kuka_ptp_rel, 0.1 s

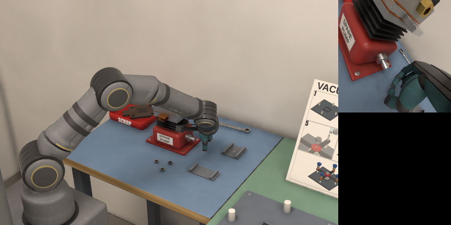R joints 36 42 8 86 41 38 -84, 556 -179 836, 0 0 -100, 92 40 0, 3, tips 15 27 90, 16 49 92, 5 37 55. Torso joints 489. Camera -676 -940 1847, 69 50 -52, 57 -82 -4

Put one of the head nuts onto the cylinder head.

PTP_REL {A1 -1.89, A2 -3.04, A3 -1.20, A4 0.61, A5 -1.26, A6 0.50, A7 4.47}
GRIP(0.0)
